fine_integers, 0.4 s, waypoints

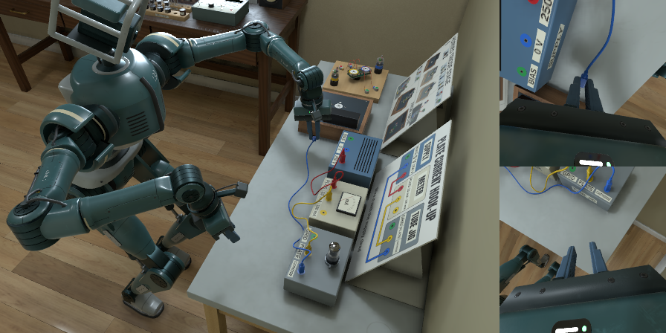R 510 -265 172, 29 27 -92, 68 -73 0, 26. L 564 248 88, 15 1 -99, -96 -23 -15, 11. Base. Camera 797 -803 964, -29 66 -69, 92 39 -2
51020,-26499,17234,-27375,-10780,-5679,2577,56396,24840,8795,-23819,18870,-1699,1074,0,0,0

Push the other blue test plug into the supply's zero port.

50990,-26532,17165,-27388,-10731,-5784,2577,57252,24430,10793,-27124,17056,-6517,0,-58,-18,0
